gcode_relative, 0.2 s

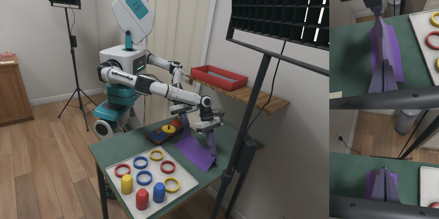R 699 -337 100, 37 -29 -88, -61 -79 0, 2. L 547 -219 103, 49 -38 -79, -61 -79 0, 2. Base. Camera 631 -1122 723, -22 85 -48, 95 29 8

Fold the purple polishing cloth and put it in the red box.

T1 G91 G1 X-1.3 Y0.9 Z20.5 A0.0 B0.0 C0.0 S0.0
T2 G91 G1 X-1.0 Y0.9 Z20.6 A0.0 B0.0 C0.0 S2.2
